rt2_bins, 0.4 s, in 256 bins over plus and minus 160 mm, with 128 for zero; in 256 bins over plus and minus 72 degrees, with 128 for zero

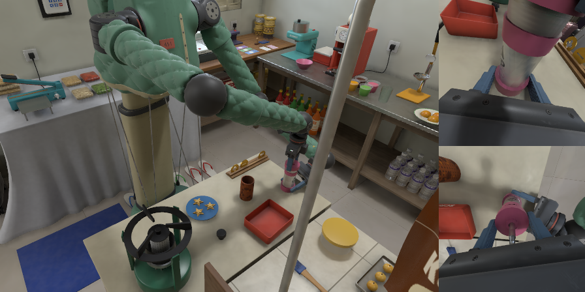R 724 150 143, 0 0 -100, -17 99 0, 63. L 725 151 20, -35 -84 -41, -93 38 1, 62. Camera 1150 -812 956, -53 61 -59, 74 67 2

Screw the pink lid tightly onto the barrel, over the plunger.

0 128 129 128 128 128 43 132 128 128 128 128 128 128 133
